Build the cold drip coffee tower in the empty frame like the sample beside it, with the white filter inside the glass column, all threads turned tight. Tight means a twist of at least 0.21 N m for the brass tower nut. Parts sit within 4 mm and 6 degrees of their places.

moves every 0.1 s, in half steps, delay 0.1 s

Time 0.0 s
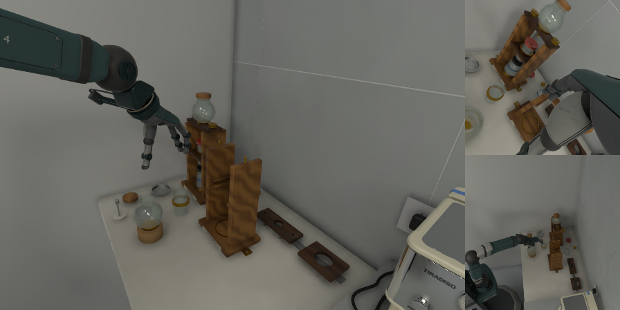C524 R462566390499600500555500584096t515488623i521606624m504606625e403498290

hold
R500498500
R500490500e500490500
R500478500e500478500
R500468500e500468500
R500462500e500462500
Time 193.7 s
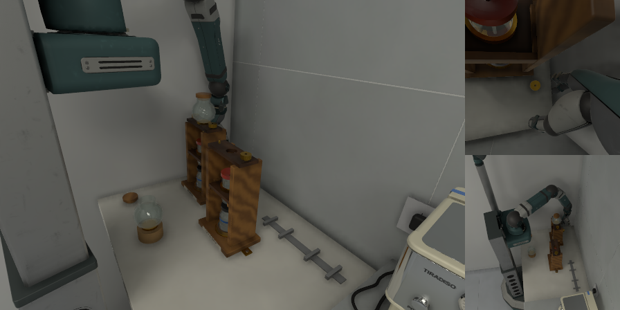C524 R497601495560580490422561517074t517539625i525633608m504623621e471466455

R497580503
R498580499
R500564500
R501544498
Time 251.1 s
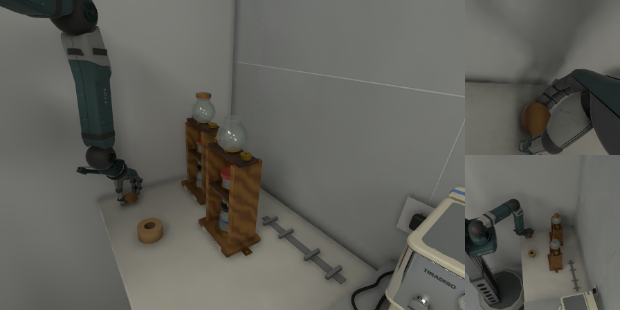C524 R413631442500600500522500598059t515509625i521584626m504582625e410490413

Rt500504500i500495500m500495500
Rt500504500i500495500m500495500
Rt500504500i500495500m500495500
Rt500499500i500495500m500499500
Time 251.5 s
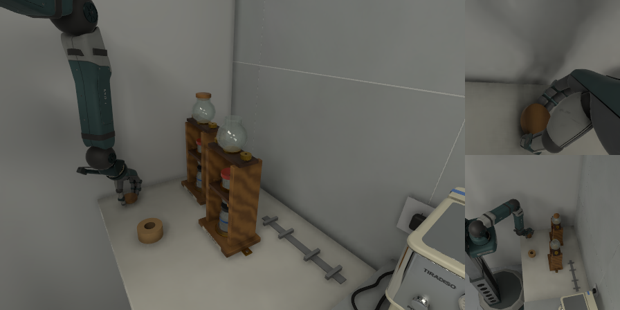C524 R413631442500600500522500598050t515513625i521578626m504576626e410490413

Ri500494500
Ri500494500m500501500
Rt500505499i500498499m500498499
Rt501515498i500494498m500495498
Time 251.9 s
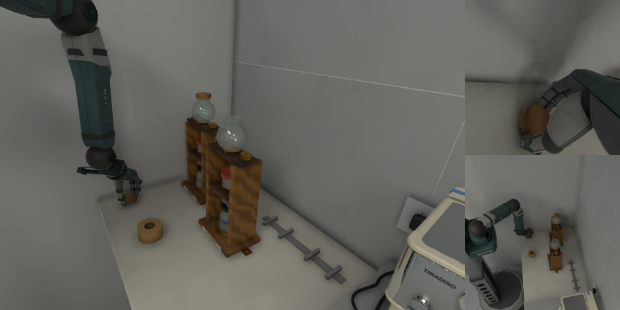C524 R413631442500600500522500598049t515511625i521573626m504576626e410490413

Rt501524496i499488497m500492498
R500498500t502525496i499485497m500492498
R500486500t502525496i499484497m500491498
R501472498
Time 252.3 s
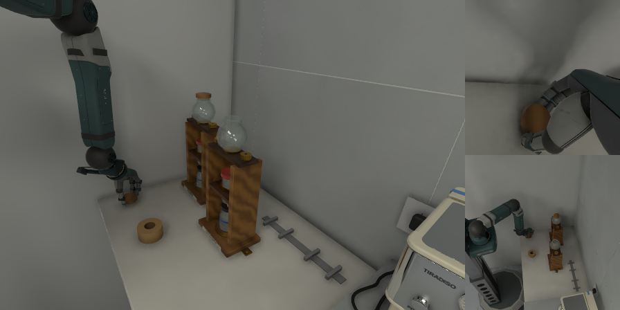C524 R413631442500600500522500598045t515514624i521574625m504575625e410490413

R505458498500502500500
R513450495500504500500m501491498
R530442487500508500500
R547436479500512500500
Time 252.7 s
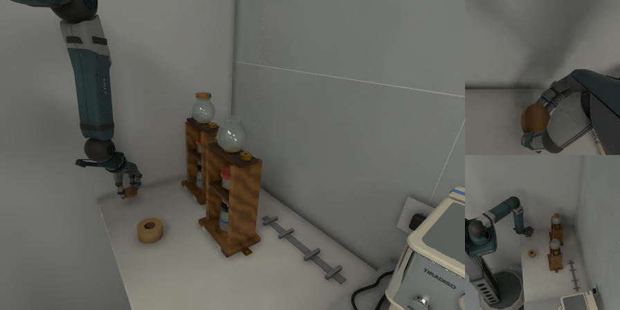C524 R414623442500600500523500597045t515515624i521574625m503574625e411482414

R558428473500516500500
R565422472500518500500
R568420471498518499500
R570420470498518499500
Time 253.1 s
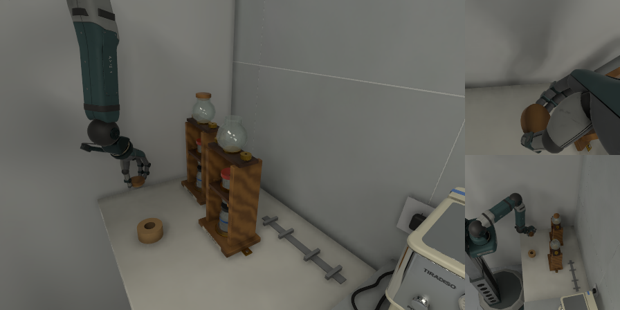C524 R427606437500600501535499594045t515514624i521574625m504574625e422463410

R570418470500520500500
R570418470500520500500
R570418470500520500500
R571420468498518499500
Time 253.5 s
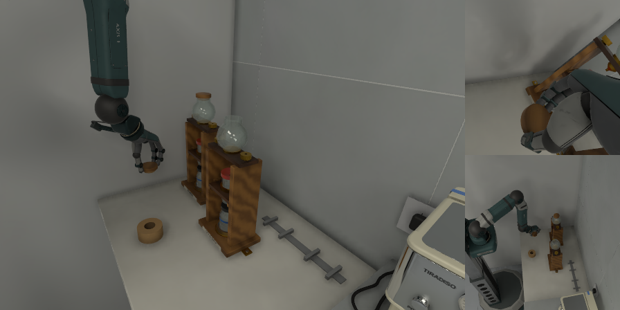C524 R441589431500600501548499588045t515514624i521574625m504574625e431446402

R571420468498518499500
R570420470498518499500
R570418470500518500500
R570418470500518500500
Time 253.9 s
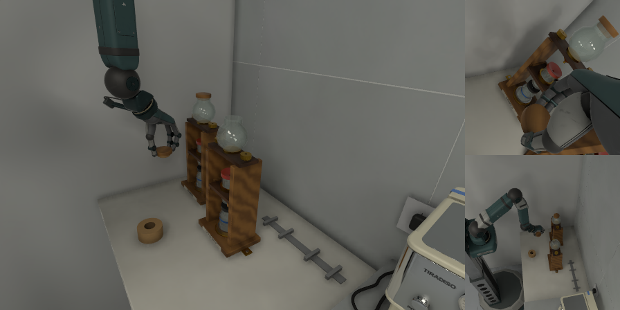C524 R455572425500600500559500581045t515514624i521574625m504574625e435430389

R571418468500518500500
R572420471500518500500
R572420471500516500500
R573420469498516499500
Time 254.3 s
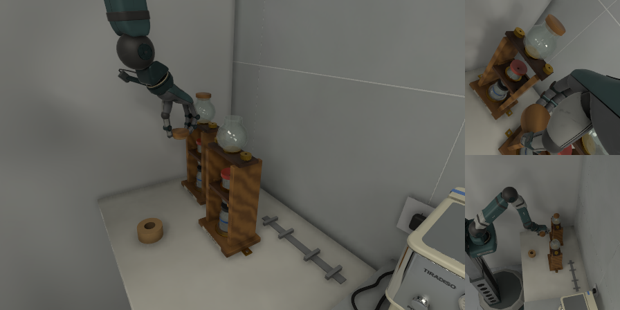C524 R469555419500600500569499573045t515514624i521574625m504574625e435417376

R576422468498516499500
R576428468500518500500
R575440470500516500500
R574456472500514500500
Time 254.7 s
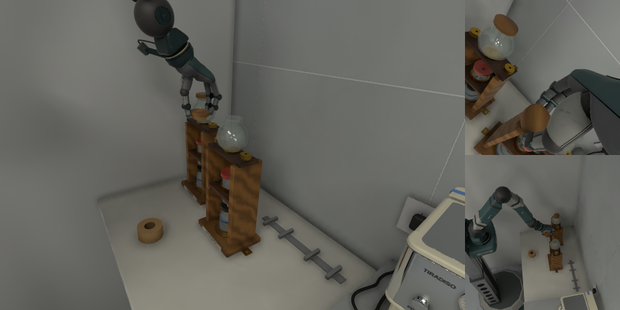C524 R484540413500600500577500564045t515514624i521574625m504574625e433408365

R574476472500514500500
R571492473500514500500
R556504477500510500500
R540506483500506500500
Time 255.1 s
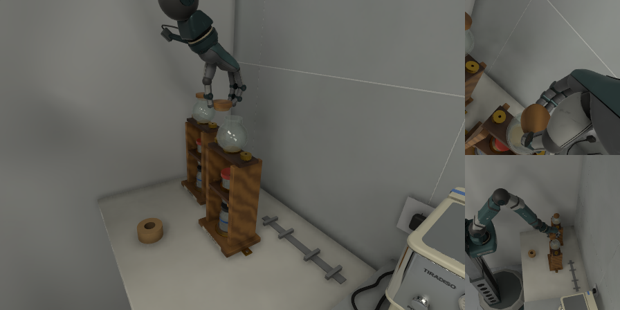C524 R498536408500600500583500556045t515514624i521574625m504574625e437409362

R522504490
hold
R501500498501500498500
hold
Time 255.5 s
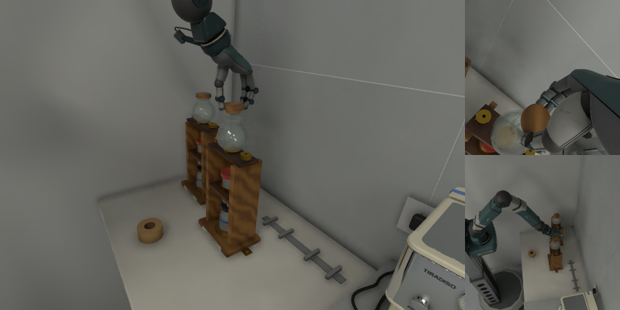C524 R502536406500600500584500554045t515514624i521574625m504574625e438410361

hold
R500504500t501529493i499481495m501489497
R500512500499498497500t502536490i499477493m501487496
R500518500t502537490i499476493
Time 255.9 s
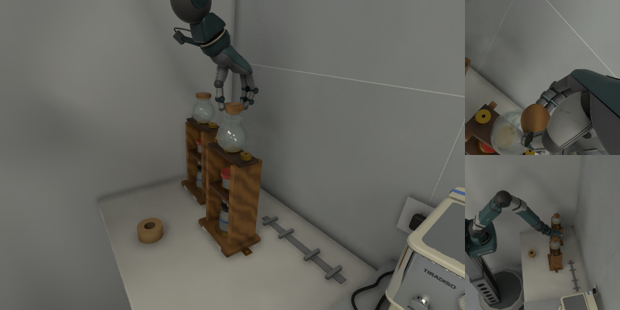C524 R502537406501600500584499554044t515515624i521573625m504574625e439411362

R500520500t503537490m500486496
R500516500
R500514500
R500512500t504534491i499479494m501488497
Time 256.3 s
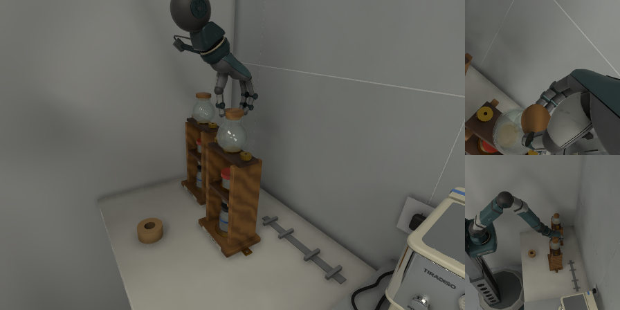C524 R502541406502600500584499555044t514515624i521573625m504574625e441413363

R500512500t503527494i499484496m501491497
R500514500t503530493i499481495m501489497
R500518500t503534491i499479494m501488496
Rt504538489i499477493m501487496
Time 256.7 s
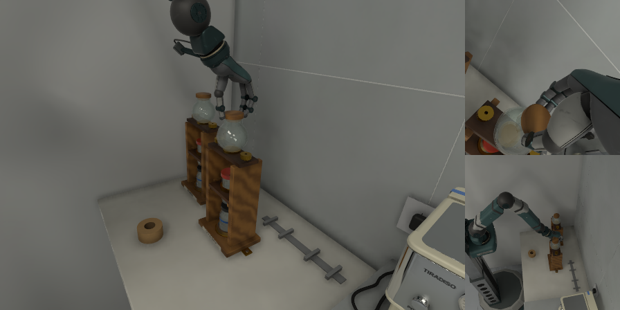C524 R502542406502600500584498555044t515514624i521573625m504574625e442414364

hold
hold
R500504500t501520497i500488498m500493499
R500498500t499500500i500499500m500499500
R500498500t500498500i500502500m500502500
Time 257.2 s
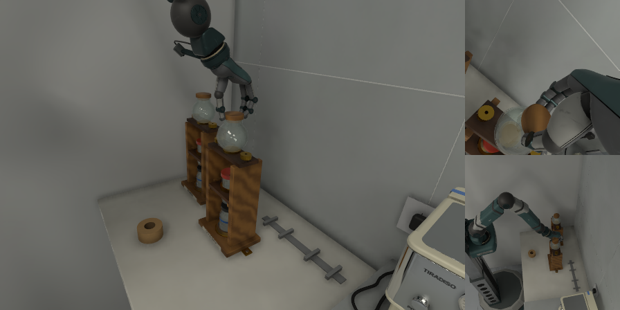C524 R503542406502600500584499555045t515514624i521573625m504574625e442414363

Rt500496500i500504500m500504500
Rt500492500i500512500m500511500
Rt500492500i500513500m500512500
Rt500496500i500509500m500508500
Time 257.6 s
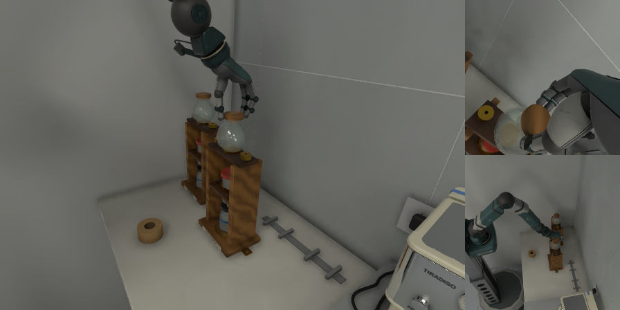C524 R502542406502600500584499555059t515508625i521581626m504581625e442414363

Rt500501500i500503500
R500498500t500496500i500506500m500507500
R500486500t500484499i500518499m500518500
R498474499t500482498i500518498m500519500
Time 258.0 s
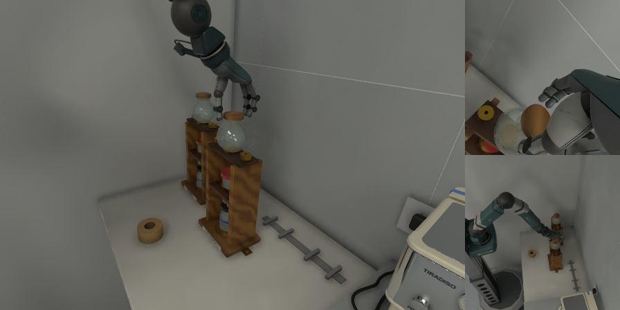C524 R503542406502600500584499555072t515504625i521590626m504590625e441413363

R495464498i500512498
R488462492499500502500
R472462483498500505500
R453464473496500509500
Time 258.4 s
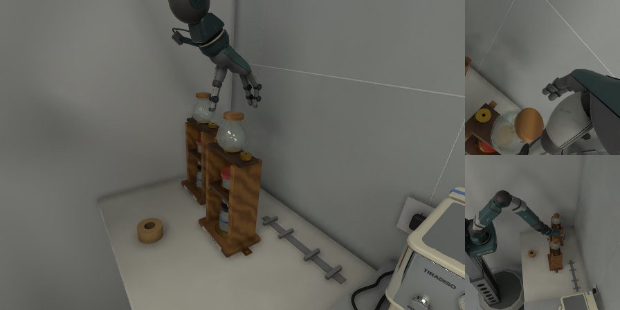C524 R501534405501600499584499555096t515488623i521606624m504606625e436408360

R435460464493500510500
R427456459492500512500
R428456459492500514500
R437462465492500512500
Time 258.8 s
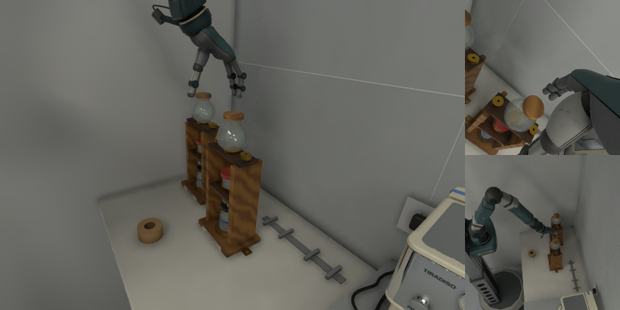C524 R489527399495600496583507555096t515487623i521606624m504606625e427401354

R452472474496500509500
R468480484497500507500
R484490491
hold
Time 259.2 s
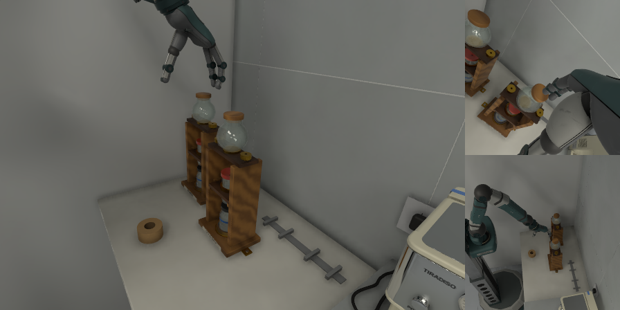C524 R478520392488599492583514554096t515487623i521606624m504606625e416395348

hold
hold
hold
hold
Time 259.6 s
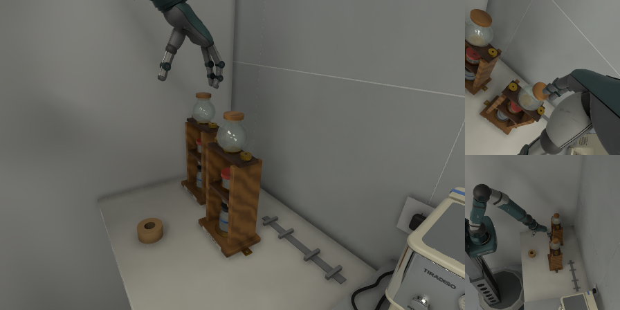C524 R478520392488599492583515554096t515487623i521606624m504606625e416395348

hold
hold
hold
hold
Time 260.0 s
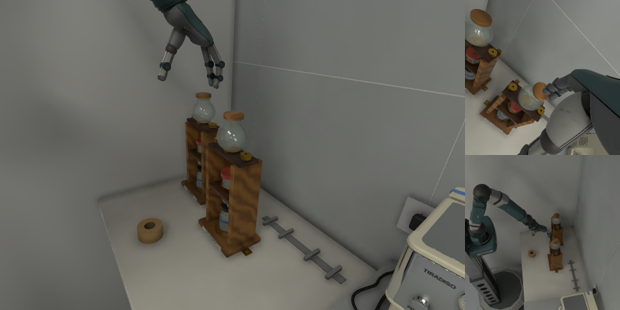C524 R478520392488599492583515554096t515487623i521606624m504606625e416395348

hold
hold
hold
hold
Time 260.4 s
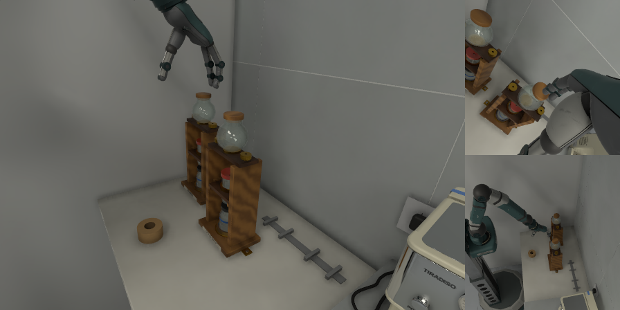C524 R478520392488599492583515554096t515487623i521606624m504606625e416395348

done
